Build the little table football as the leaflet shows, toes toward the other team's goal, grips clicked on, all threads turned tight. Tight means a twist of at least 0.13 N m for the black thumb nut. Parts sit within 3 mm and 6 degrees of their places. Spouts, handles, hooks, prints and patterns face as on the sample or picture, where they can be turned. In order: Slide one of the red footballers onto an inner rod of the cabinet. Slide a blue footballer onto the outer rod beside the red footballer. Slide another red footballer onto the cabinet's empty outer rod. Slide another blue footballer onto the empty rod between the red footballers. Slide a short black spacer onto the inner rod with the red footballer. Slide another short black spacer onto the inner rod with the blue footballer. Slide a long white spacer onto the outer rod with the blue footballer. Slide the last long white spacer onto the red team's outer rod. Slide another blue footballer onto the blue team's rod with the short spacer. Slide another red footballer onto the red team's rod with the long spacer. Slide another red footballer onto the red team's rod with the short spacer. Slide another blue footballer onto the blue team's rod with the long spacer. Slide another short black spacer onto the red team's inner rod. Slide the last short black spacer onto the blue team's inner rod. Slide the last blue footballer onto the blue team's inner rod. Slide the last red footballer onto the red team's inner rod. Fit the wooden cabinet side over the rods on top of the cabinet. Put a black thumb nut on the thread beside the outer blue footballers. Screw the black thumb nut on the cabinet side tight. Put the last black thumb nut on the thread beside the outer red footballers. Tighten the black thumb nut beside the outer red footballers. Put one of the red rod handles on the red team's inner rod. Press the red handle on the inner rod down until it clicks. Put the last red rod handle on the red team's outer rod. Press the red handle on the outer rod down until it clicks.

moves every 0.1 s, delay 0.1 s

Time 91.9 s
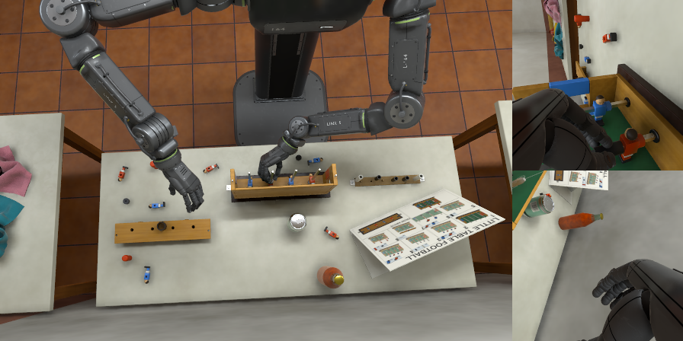C577 R452740285475582449589499455051t512508604i518571605m503571605r490571603l477573592e399678373 L509801311504567425600501506011t512476605i518456606m503447606r489453603l475454592e593729344

L502479531498501501500t500515500i500477499m500486499r500475498l501479500
L512478537497501502500r501484499e520499506
L526482538496501504500t500506500r501493499l501489500e532499511
L544489533498500506500t501500500i500498500e546496517
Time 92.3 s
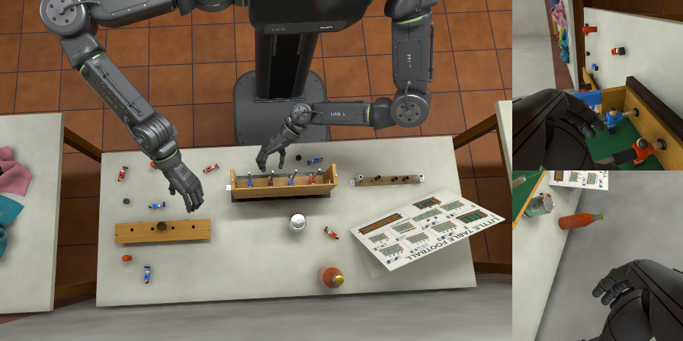C577 R451739285475582449589499455051t512508604i518571605m503571605r490571603l477573592e399678373 L511794322501565424600503504043t512489605i518434605m503434605r490433602l476433592e599729346

L557497526500499506500e555493522
L565502519503498506500e559487525
L569505515504498505500e558483528
L570505511505497505500r500501500e556479530
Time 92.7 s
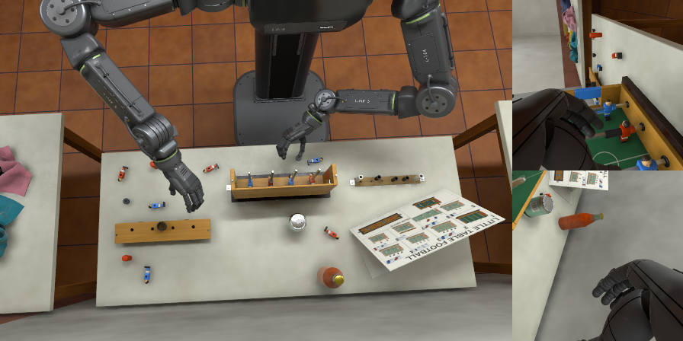C577 R452739285475582449589499455051t512508604i518571605m503571605r490571603l477573592e399678373 L531794330498566425599510506042t513488605i518433605m503433605r490432602l476431592e617725353

L570506508506496504500e552477531
L570506505507494504500e547475531
L570507502507493504500e542473531
L570507500508493503500e537472530
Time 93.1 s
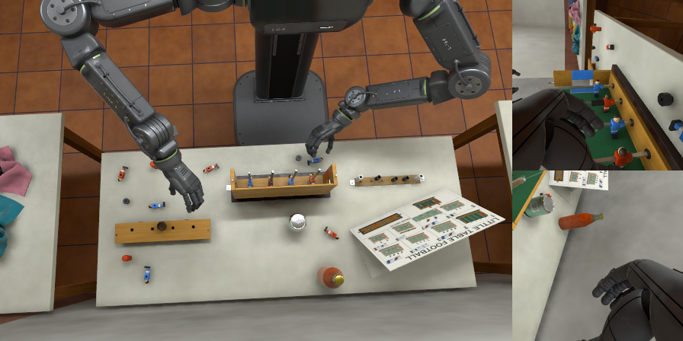C577 R452739285475582449589499455051t512508604i518571605m503571605r490571603l477573592e399679373 L551796332498571429598514511042t513488605i518433605m503433605r490433602l476431592e630720361

L570507498508492503500e532472529
L570506495509492503500e528472527
L569505493511491503500
L569506489512490502500
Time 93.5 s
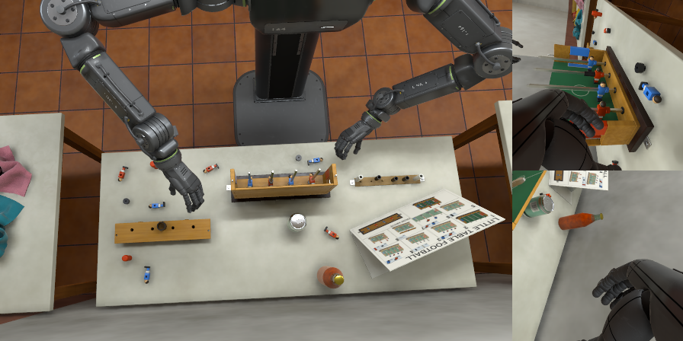C577 R452739285475582449589499455051t512508604i518571605m503571605r490571603l477573592e399678373 L574798331501577436596516521042t513488605i518433605m503433605r490433602l476431592e642710371

L568505486513488502500
L567506482515487501500
L564506479516486501500
L557508475517484499500e502488494
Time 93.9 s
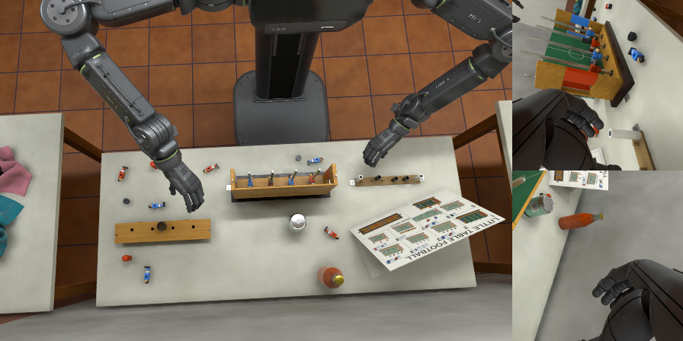C577 R452739285475582449589499455051t512508604i518571605m503571605r490571603l477573592e399678373 L596800326507586449593514535042t513488605i518433605m503433605r490433602l476431592e648703378

L549510474516484497500
L533511478514487496500
L520510485511491497500
L509507493507494498500
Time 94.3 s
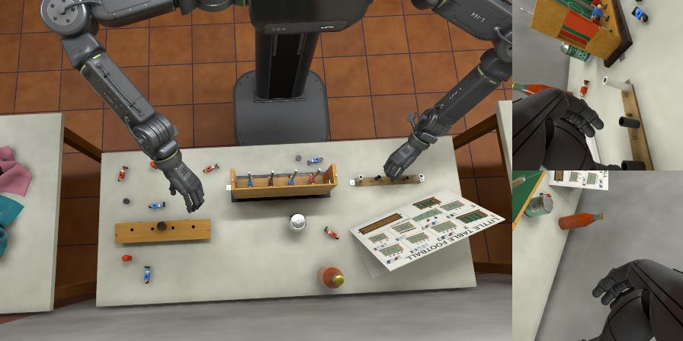C577 R452739285475582449589500455051t512508604i518571605m503571605r490571603l477573592e399678373 L612804318516594469585503552042t513488605i518433605m503433605r490433602l476431592e648700375

L503503498503497499500
hold
hold
hold
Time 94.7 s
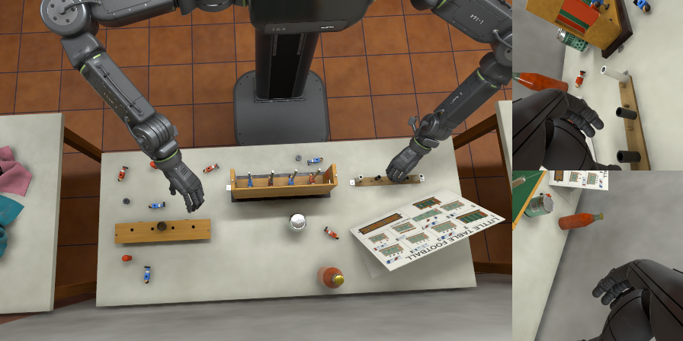C577 R452739285475582449589500455051t512508604i518571605m503571605r490571603l477573592e399678373 L613805318518594472584500555042t513488605i518433605m503433605r490433602l476431592e647700374

hold
hold
L499499500
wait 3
L501509497t500497500i500503500m501503500r500503500l501502500
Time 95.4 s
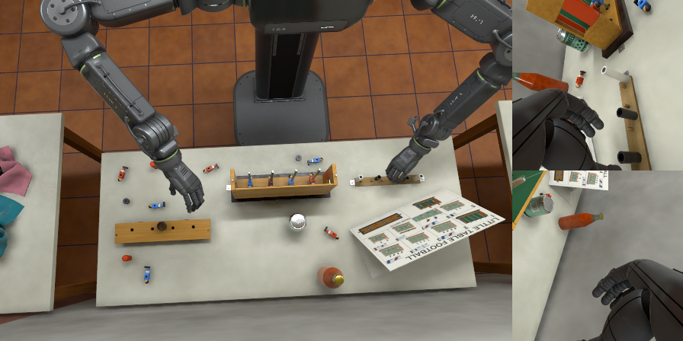C577 R452739285475582449589500455051t512508604i518571605m503571605r490571603l477573592e399678373 L613805318518594472584500555042t513488605i518433605m503433605r490433602l476431592e647700373

L503518494t500495500i500504500m501505500r500505500l501504500
L505526492i500505500
L506528491t500495500i500504500m500505500r500505500l500503500
L505525493t500495500i500504500m500505500r500504500l500503500
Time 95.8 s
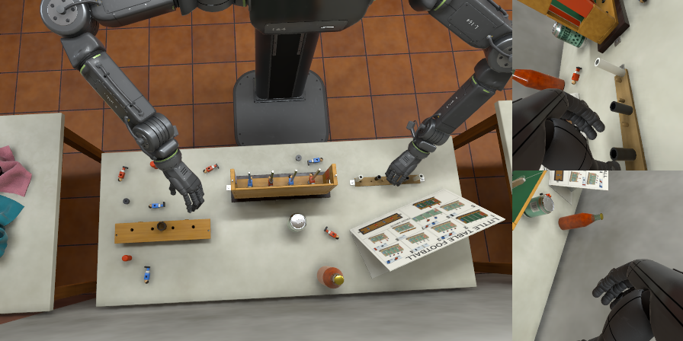C577 R452739285475582449589500455051t512508604i518571605m503571605r490571603l477573592e399678373 L614812315518594472584500555032t513483605i518438605m504438605r490438602l477435592e644705370

L504519494499500499500i500504500m500505500r500504500l500503500
L502511497t500495499i500504500m500505500r500504500l500504500
L501506499t499495499i500504500m500505500r500504500
L500502500500500500500t499496500i500504500m500505500r500504500l500504500
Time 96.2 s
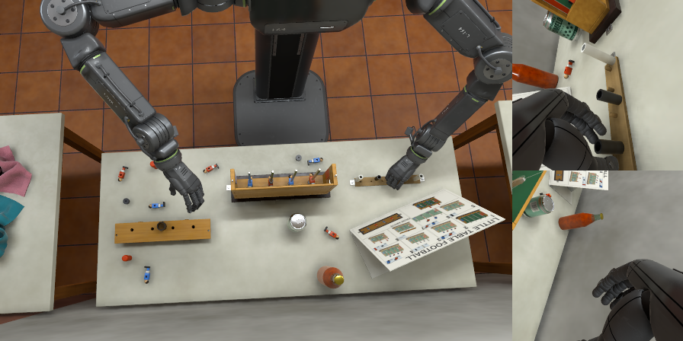C577 R452739285475582449589500455051t512508604i518571605m503571605r490571603l477573592e399678373 L615817313519594471584500555022t513478604i518442605m504444605r490443602l477439592e641708366

Lt500497500i500504500m500505500r500504500l500505500
Lt500498500i500504500m500505500r500504500
L500499501t500496500i500504500m500505500r500504500l500506500
Li500504500m500505500r500504500l500506500
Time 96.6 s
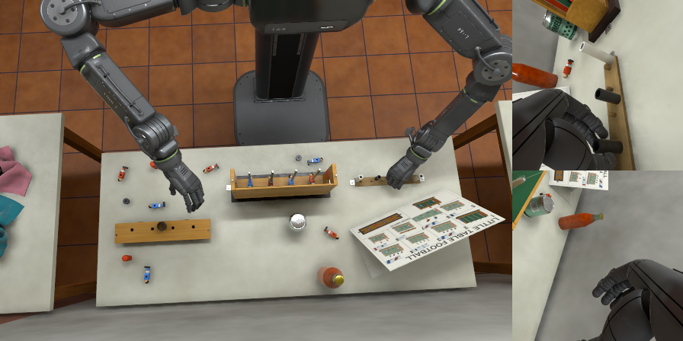C577 R452739285475582449589500455051t512508604i518571605m503571605r490571603l477573592e399678373 L615818313518594472584500555012t513474604i518448605m504451605r490448602l477445592e640709366

Lt500497500i500504500m500505500r500504500l500506500
Lt500501500i500502500m500505500r500504500l500506500
Lt500498500i500501500m500500499r500506500l500506500
Lt501492498i500502499m500500499
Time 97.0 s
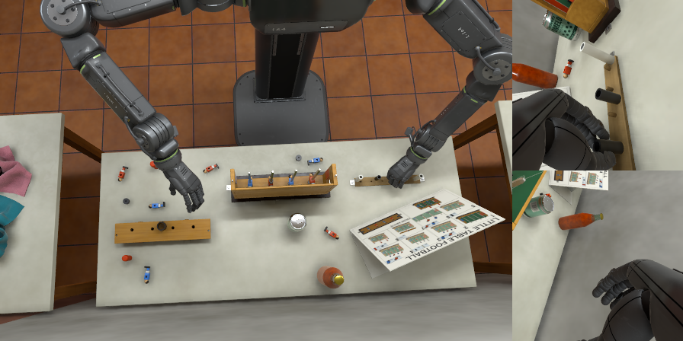C577 R452739285475582449589500455051t512508604i518571605m503571605r490571603l477573592e399678373 L615818313518594471584500555009t512474605i518450605m504455606r490453602l477452592e640709366

Lt501486496i500505498m500501499
Lt501488496m500503499
Li499508498m500504499r500501500l500501500
L500496501i499509497
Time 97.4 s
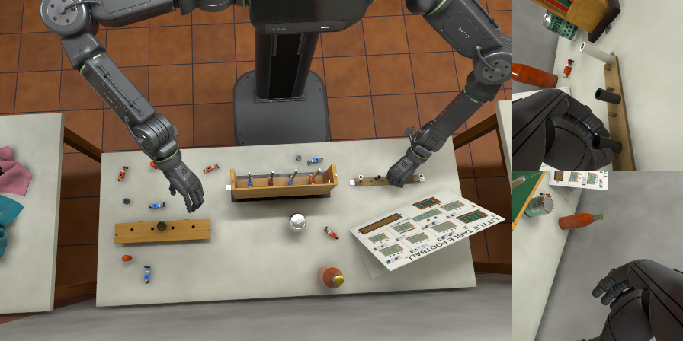C577 R452739285475582449589500455051t512508604i518571605m503571605r490571603l477573592e399678373 L615818313518594472584500555004t512469604i518448606m504455605r490457602l477455592e640709366

L500491501i499510497
L499485501498500499500t502490497i499511496r500501500l500501500
L497479503495500497500m500502499
L490476508490500494500t502489497
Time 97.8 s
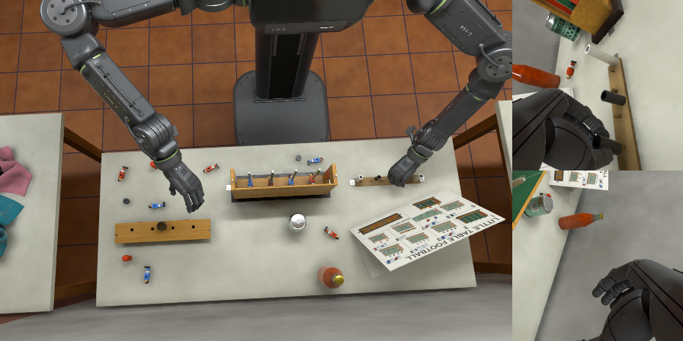C577 R452739285475582449589500455051t512508604i518571605m503571605r490571603l477573592e399678373 L615814313520593470584500555004t512470604i518449605m503456605r490458602l476456592e643707369

L481476516485500491500
L470478524482501488500
L460480532482501486500
L451480537483502487500
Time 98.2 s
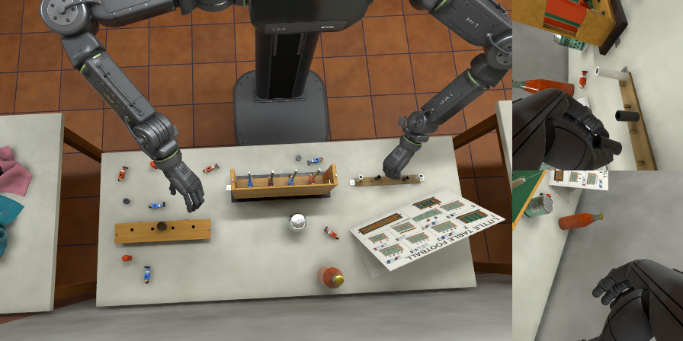C577 R452739285475582449589499455051t512508604i518571605m503571605r490571603l477573592e399678373 L608807318527585456584501554004t512469604i518449605m503456605r490458602l476456592e645705374

L445479538484504488500
L442478536486505491500e490518495
L440477533488507493500e488522496
L439475528489508495500e486524497
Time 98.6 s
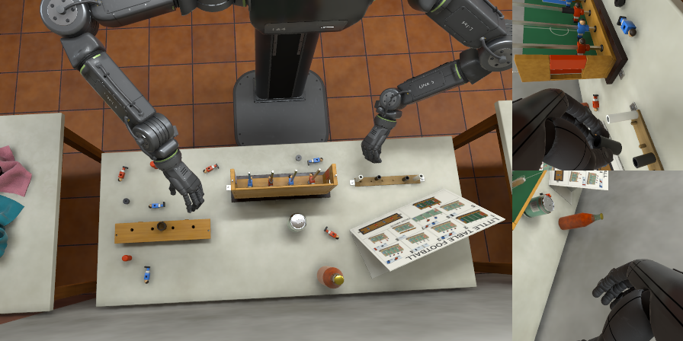C577 R452739285475582449589500455051t512508604i518571605m503571605r490571603l477573592e399678373 L588799330536571439587500550004t512469604i518449605m503456605r490458602l476456592e643710374

L438472524491509496500
L438469519493509497500
L439467514495510499500
L440464508497510500500e483519489
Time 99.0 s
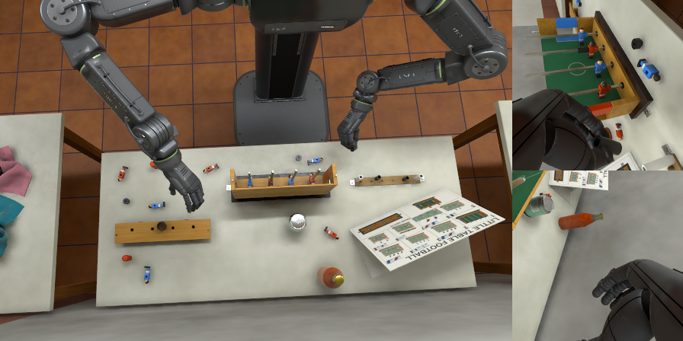C577 R452739285475582449589499455051t512508604i518571605m503571605r490571603l477573592e399678373 L570790336533564431591500542004t512469604i518449605m503456605r490458602l476456592e639716373

L442461501499511501500
L444458494502511502500
L447456487505512504500
L450455479508513505500e481487460
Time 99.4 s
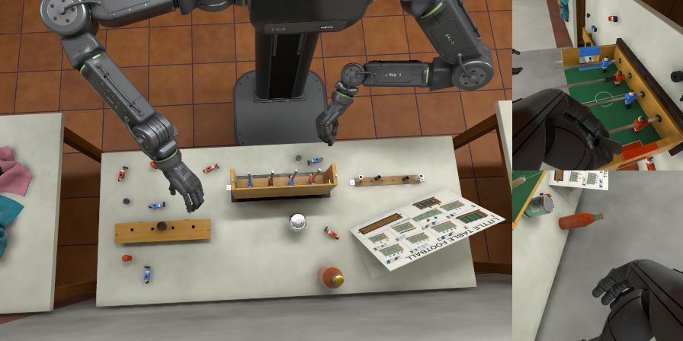C577 R452739285475582449589499455051t512508604i518571605m503571605r490571603l477573592e399679373 L551777336524565427595501531004t512469604i518449605m503456605r490458602l476456592e633722368

L454455472511513505500e482475454
L459455466514513506500e484463451
L465458462517513506500t503489496
L471463460519512506500
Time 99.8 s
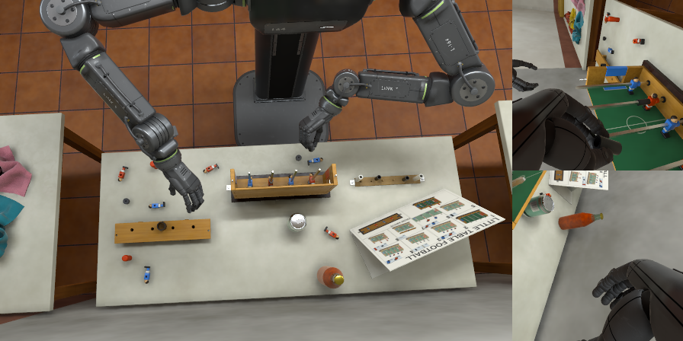C577 R452739285475582449589500455051t512508604i518571605m503571605r490571603l477573592e399678373 L535763327510574434598503517004t512469604i518449605m503456605r490458602l476456592e627715354

L478470461521511506500
L484480464522509506500
L489491469524508506500
L494500476522506505500
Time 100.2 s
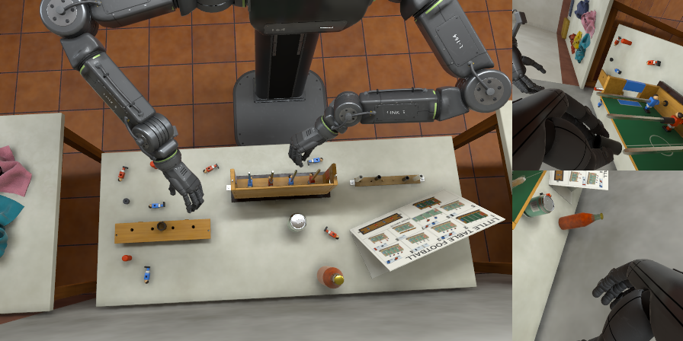C577 R452739285475582449589499455051t512508604i518571605m503571605r490571603l477573592e399679373 L527755313496590456600506505004t512469604i518449605m503456605r490458602l476456592e623695340

L497505484518504504500
L500506491513502503500e487475488
Le492485493
L501502500
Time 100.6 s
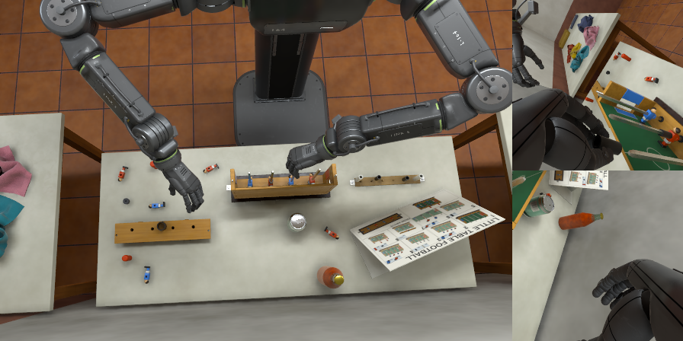C577 R452739285475582449589499455051t512508604i518571605m503571605r490571603l477573592e399679373 L526757309492595471600509502004t512469604i518449605m503456605r490458602l476456592e619687336

hold
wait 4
L502500502
hold
hold
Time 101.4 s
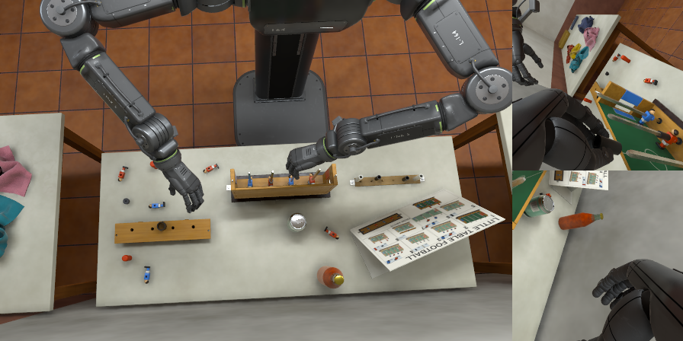C577 R452739285475582449589499455051t512508604i518571605m503571605r490571603l477573592e399679373 L526757309491596473599510503004t512469604i518449605m503456605r490458602l476456592e619686335

hold
hold
L501501501501500500500
L501503501503500500500
L501505500505500500500
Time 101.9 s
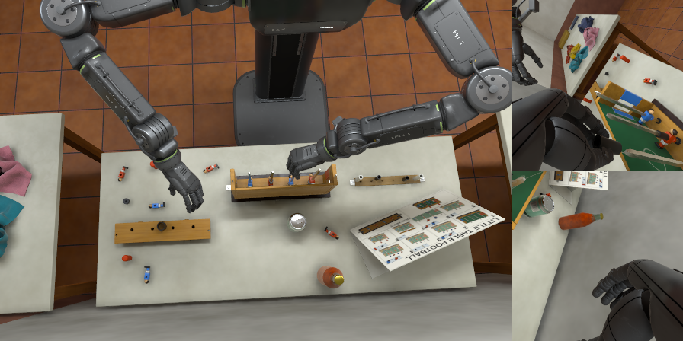C577 R452739285475582449589499455051t512508604i518571605m503571605r490571603l477573592e399679373 L526758309491596473600510503004t512469604i518449605m503456605r490458602l476456592e619685335

L502506499506500499500i499512496m500501500
L502506498506500499500
L502506499
L501505500
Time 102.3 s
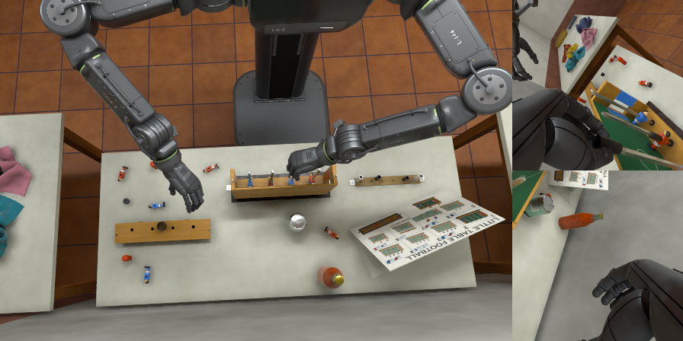C577 R452739285475582449589499455051t512508604i518571605m503571605r490571603l477573592e399679373 L526760309492598480600509503004t512469604i517449606m503456605r490458602l476456592e615682333

L501505501
L501505502
L501505501
L500505502
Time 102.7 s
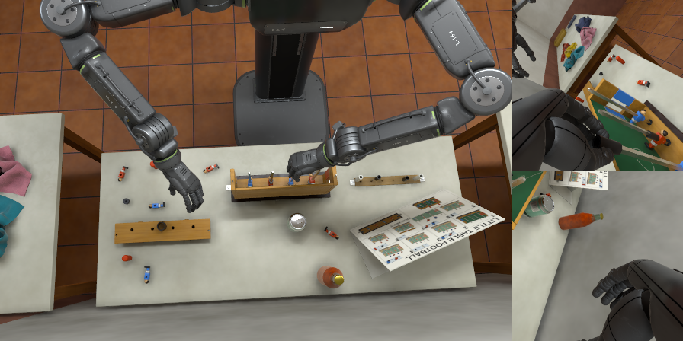C577 R452739285475582449589499455051t512508604i518571605m503571605r490571603l477573592e399679373 L526762309492598481600508503004t512470604i517449606m503456605r490458602l476456592e615682333

L500505501
L500504501
L501503501
hold
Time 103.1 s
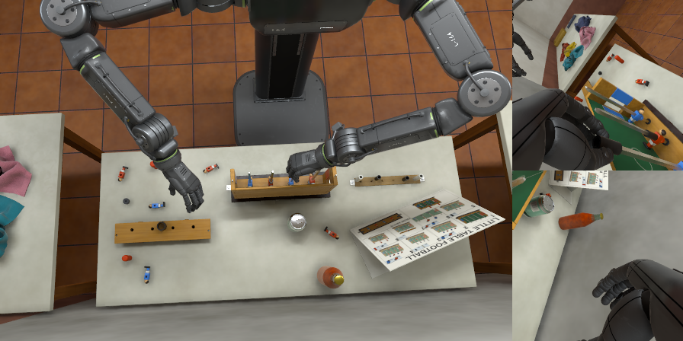C577 R452739285475582449589499455051t512508604i518571605m503571605r490571603l477573592e399679373 L526763309492598481600508503004t512470604i517449606m503456605r490458602l476456592e615684333

hold
hold
L500506503495500499500i500510496
L500512504490499499500t502491497
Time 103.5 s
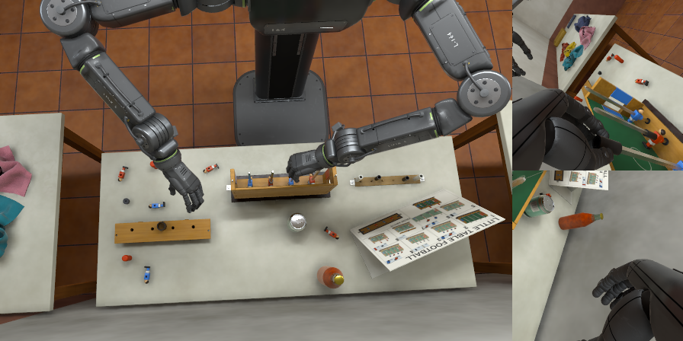C577 R452739285475582449589499455051t512508604i518571605m503571605r490571603l477573592e399679373 L526764309492598481600508503004t512469604i517449606m503456605r490458602l476456592e615684333

L500515505484499498500
L501515504479498497500
L501514504476498496500m500500499
L500514505475498496500
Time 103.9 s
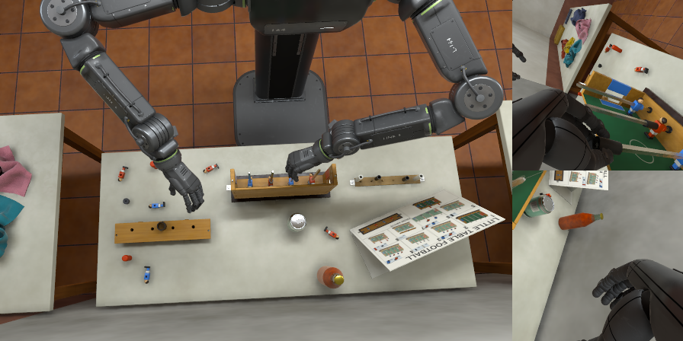C577 R452739285475582449589499455051t512508604i518571605m503571605r490571603l477573592e399679373 L526768309495593464600506503004t512470604i518450605m503456605r490458602l476456592e618697337

L500513505474498497500t503491497i499508497
L500514505474498497500i499509497
L500514505474498497500
L500517504476498496500e495536523
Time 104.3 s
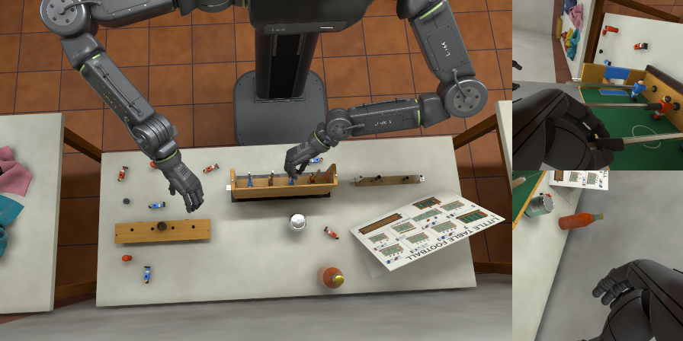C577 R452739285475582449589499455051t512508604i518571605m503571605r490571603l477573592e399679373 L526773310501577436600503504005t512471604i518450605m503455605r490458602l476456592e619716347

L500526504481498497500e492533521
L500537503487499498500
L501547503
L501552502
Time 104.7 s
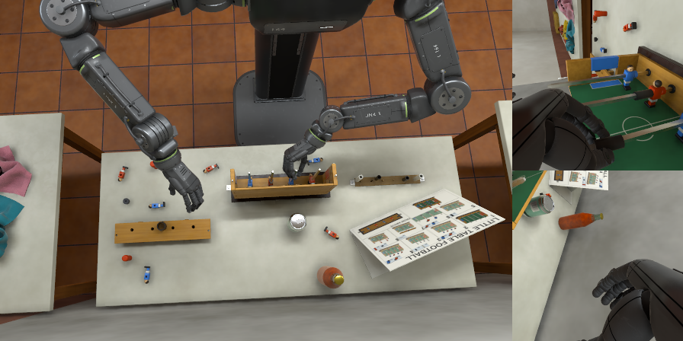C577 R451739285475582449589499455051t512508604i518571605m503571605r490571603l477573592e399678373 L526781310504565424600501506006t513471604i518450605m503454606r490458602l476456592e617724352

L501552503i499508498m501503499
L500548503
L501537503
L500524503e490510506
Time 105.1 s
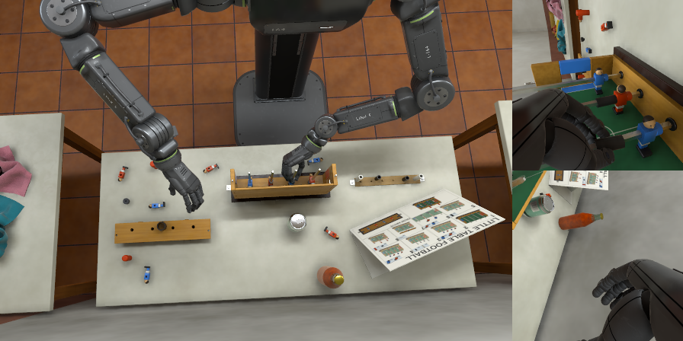C577 R452739285475582449589499455051t512508604i518571605m503571605r490571603l477573592e399678373 L526799310504564423600501506006t513471604i518450606m504453606r490458602l476456592e612735360

L501512502
L500505502t502491498i499509497m500504498
hold
hold
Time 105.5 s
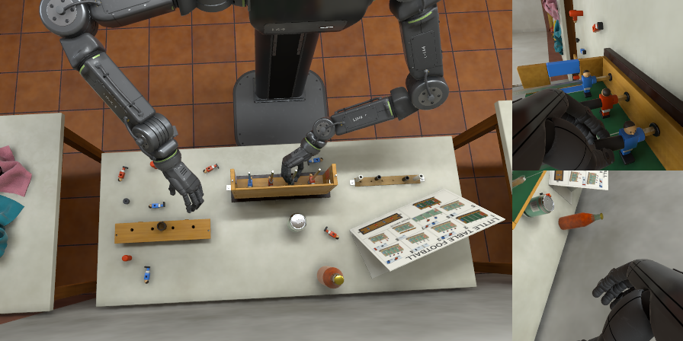C577 R452739285475582449589499455051t512508604i518571605m503571605r490571603l477573592e399678373 L526802310504564423600501505007t513471604i518450606m503453606r490458602l476456592e611736360

hold
L501499501
hold
hold
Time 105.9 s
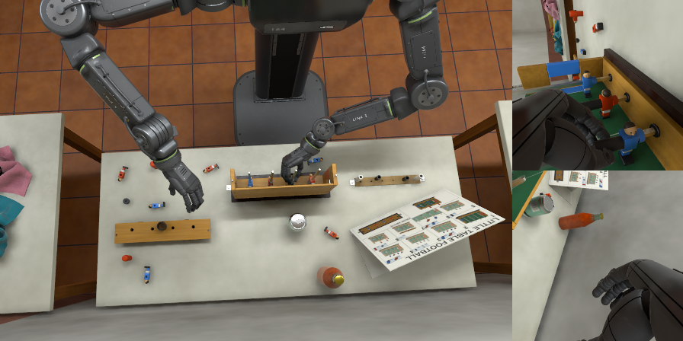C577 R452740285475582449589499455051t512508604i518571605m503571605r490571603l477573592e399678373 L526802310504564424600501505007t513471605i518451606m503453606r490458602l476456592e611736360

L501500501
L501499501
hold
Li499507497m501505497
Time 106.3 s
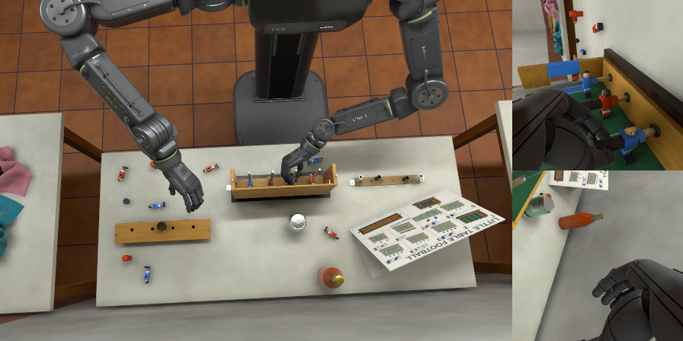C577 R451739285475582449589499455051t512508604i518571605m503571605r490571603l477573592e399678373 L526802310504564424600501505007t513471605i518451606m503453606r490458602l476456592e611736360

hold
Lt501491497
L501500501501500500500t501496499i500504499m500502499
L501501501502500500500t500501500i501500500m499500500
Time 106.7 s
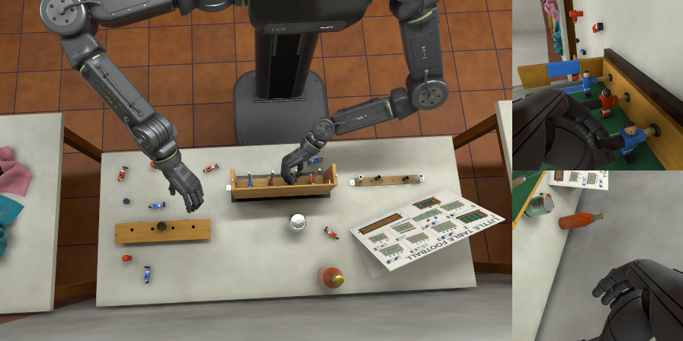C577 R452739285475582449589499455051t512508604i518571605m503571605r490571603l477573592e399678373 L526802310504565424600500505007t513471605i518450605m504453606r490458602l476456592e611735360

Lt500501500i500499500m499499500r500499500l500499500
Lt500502500i500498500m500498500r500498500l500498500
L501498505t500502500i500498500m500498500r500497500l500497500
L500493511498500500500t500503500i500497500m500497500r500496500l500496500
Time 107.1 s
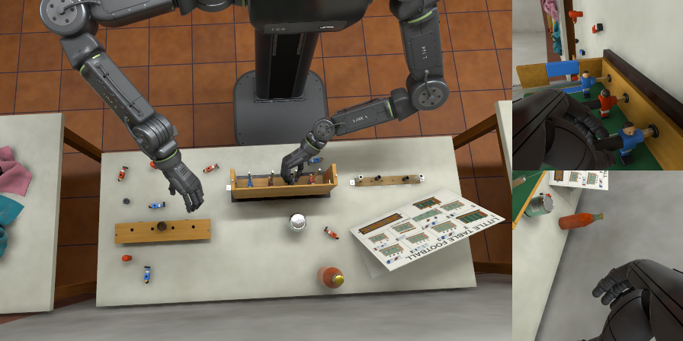C577 R452739285475582449589499455051t512508604i518571605m503571605r490571603l477573592e399678373 L526802310504566425600500505012t513474605i518448605m503451607r490456602l476455592e611735359

L500487520t500508500i500492500m500490499r500490500l500487500
L499481527t500512500i500488500m500485499r500481500l500483500
L501476530502498499500t500512500i500488500m500483498r499482500l500484500
L503474529506496497500m500491500r500489500l500489500
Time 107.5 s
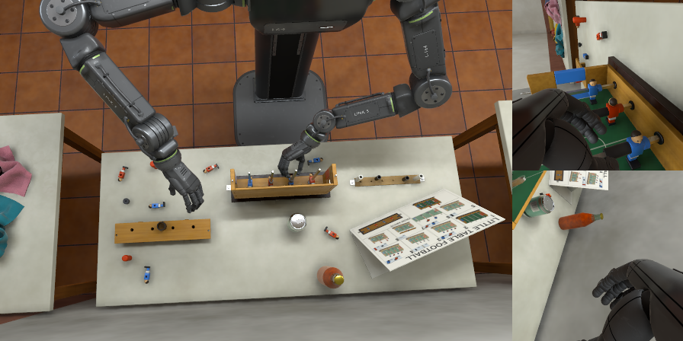C577 R452739285475582449589499455051t512508604i518571605m503571605r490571603l477573592e399678373 L526797317504565424600500506035t513484605i518436606m503436606r490439602l476438592e614735362

L511470526512494495500m500497500r500494500l501493499
L521466523516494493500e519474485
L534463520519495492500e528463483
L545461517520497491500
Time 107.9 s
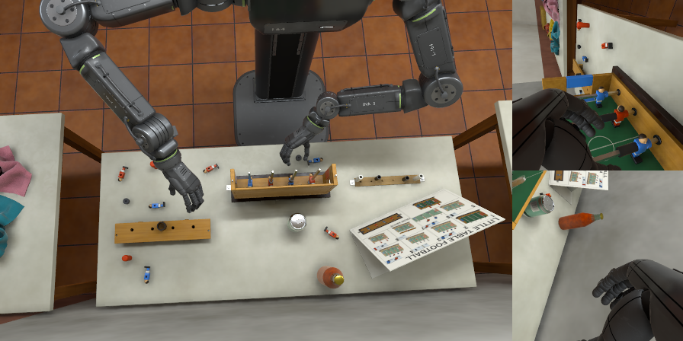C577 R451739285475582449589499455051t512508604i518571605m503571605r490571603l477573592e399678373 L530788325512574433599494511042t513488605i518433605m503433606r489434602l477432592e617731360

L553463513521499491500
L559466510520502492500
L563474505519504494500
L567483501518506495500
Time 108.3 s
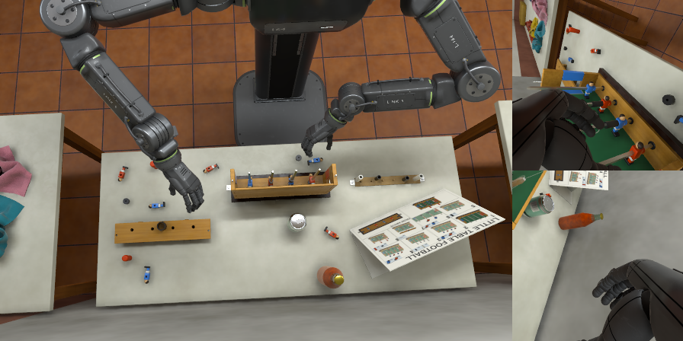C577 R452739285475582449589499455051t512508604i518571605m503571605r490571603l477573592e399678373 L547777330520585451598482508043t513488605i518433605m503433606r489433602l477431591e630715357

L567496495516508498500
L566508491514509501500
L560522485511509504500
L554534481508509507500
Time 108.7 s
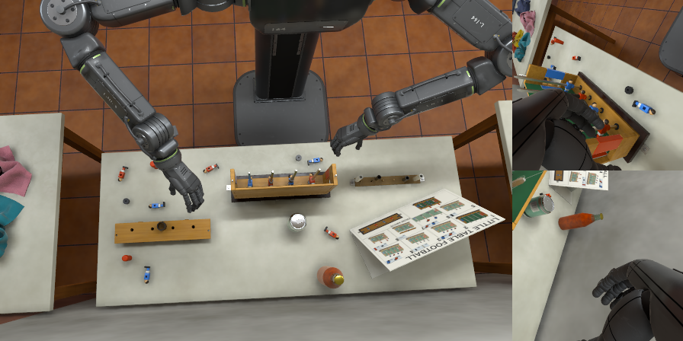C577 R452739285475582449589499455051t512508604i518571605m503571605r490571603l477573592e399678373 L569777329518592466598479494043t513488605i518433605m503433606r489433602l477431591e643697364

L545543477504509510500e499501499
L537550475501509512500e495525503
L526548478498507513500e493540509
L516539485496505513500
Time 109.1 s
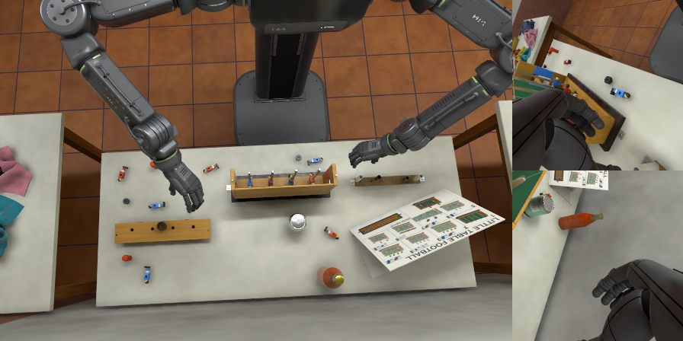C577 R452740285475582449589499455051t512508604i518571605m503571605r490571603l477573592e399678373 L584793321502595470598492482043t513488605i518433605m503433606r489433602l477431591e644699366

L507526491496503510500
L502513496497501506500
L500505499
L500501501499500501500
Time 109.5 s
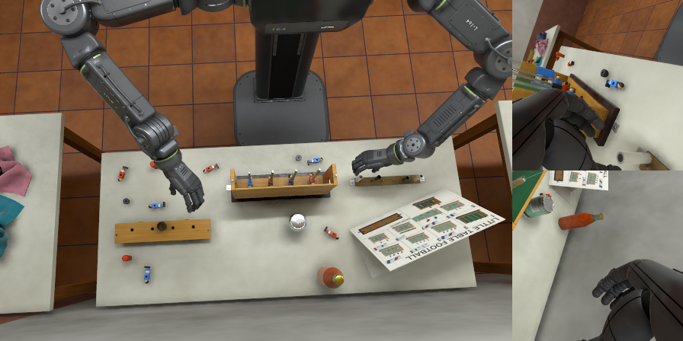C577 R452739285475582449589499455051t512508604i518571605m503571605r490571603l477573592e399678373 L585800318493594467598500480043t513488605i518433605m503433606r489433602l477431591e642707368

hold
L500499501
L499501500t500495500i499503500m500503500r500503500l500504500
L498508497t500493500i499505500m500506500r500505500l500506500
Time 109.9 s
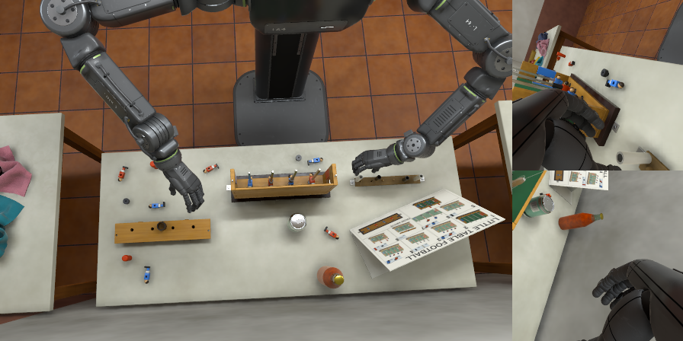C577 R452739285475582449589499455051t512508604i518571605m503571605r490571603l477573592e399678373 L585800318493594467598501480042t513488605i518433605m503433606r489433602l477431591e642707369

L498518493500501500500i500505500r500505500l500506500
L498525490t500494500i500505500m500506500r500505500l500506500
L497529490t500495500i500506500m500506500r500505500l500505500
L498526491t500495500i500506500m500506500r500505500l500505500
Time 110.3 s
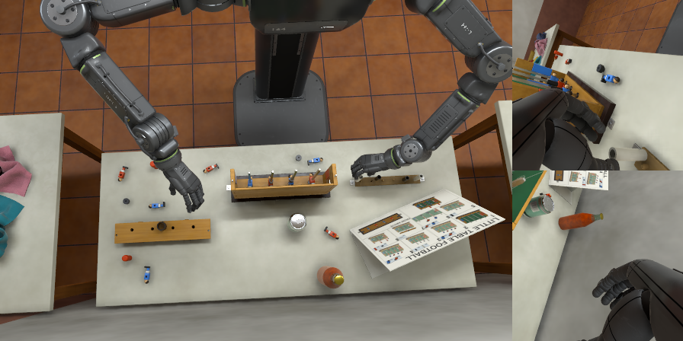C577 R452739285475582449589500455051t512508604i518571605m503571605r490571603l477573592e399678373 L584807315492594467598501479026t513480605i518440606m503441606r490440602l477440591e638713367

L498520494t500495500i500506500m500506500r500505500l500505500
L499512496t500495500i500506500m500506500r500505500l500505500
Lt500494500i500506500m500506500r500505500l500504500
L500501500t500494500i500506500m500506500r500505500l500505500
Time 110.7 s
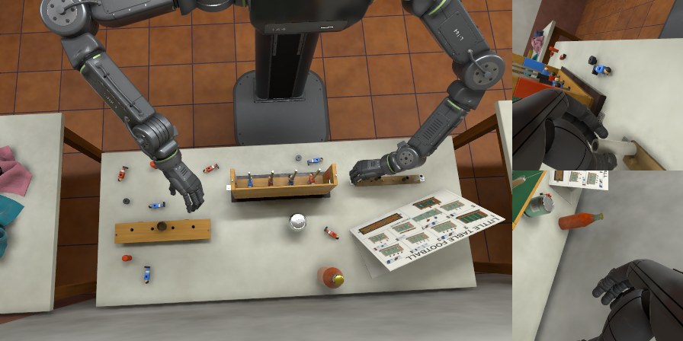C577 R452739285475582449589499455051t512508604i518571605m503571605r490571603l477573592e399678373 L584813313492594467598501479015t513475605i518447606m503448606r490446602l477445591e635718366

Lt500494500i500506500m500506500r500505500l500504500
Lt500499499i500501499m500506499r500505500l500504500
Li500501499m500506499r500505500l500504500
Lt501491497i500506498m500501499r500508500l500507500
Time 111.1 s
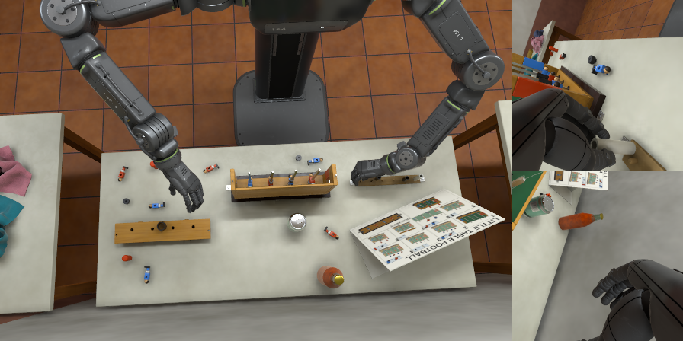C577 R452739285475582449589499455051t512508604i518571605m503571605r490571603l477573592e399678373 L584813313492594467598501479008t512473605i518449606m503455606r489452602l477450591e634718366

Lt501485496i500509498
hold
Lt501489497i499510497m500500499
Lt502491497i498511496m500502499
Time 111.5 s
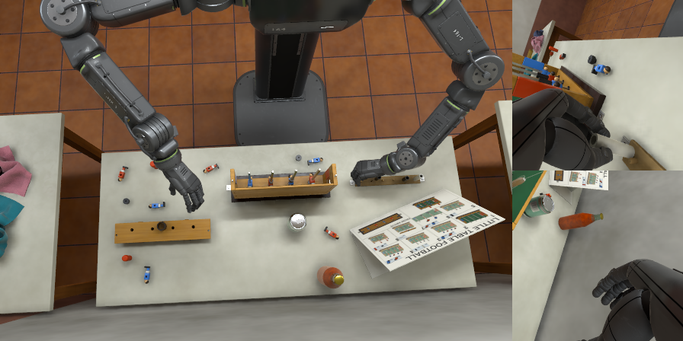C577 R452739285475582449589499455051t512508604i518571605m503571605r490571603l477573592e399678373 L584813313492594467598501479004t511468604i519448607m503454605r489459602l477457592e635718366

Lt503491497i498512496
hold
hold
L500499500
